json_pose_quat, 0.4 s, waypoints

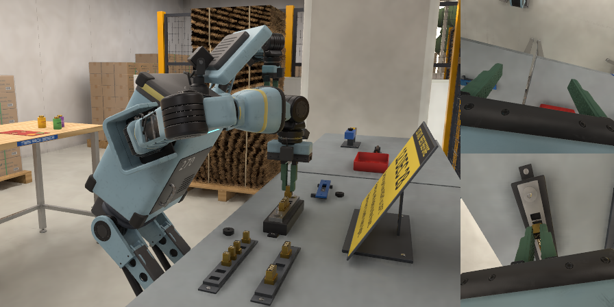R 499 -220 87, 1 0 -100, 100 -1 1, 11. L 303 309 289, 0 0 -100, 0 100 0, 110. Base. Camera 728 -1296 393, -34 92 -20, 94 35 1
{"right": {"position": [0.499, -0.220, 0.087], "rotation": [0.003, 0.712, 0.702, 0.001], "gripper": 0.011}, "left": {"position": [0.303, 0.309, 0.289], "rotation": [0.000, 0.000, -1.000, 0.000], "gripper": 0.110}, "base": [0.000, 0.000, 0.000]}

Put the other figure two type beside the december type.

{"right": {"position": [0.499, -0.221, 0.080], "rotation": [0.004, 0.712, 0.702, 0.001], "gripper": 0.006}}
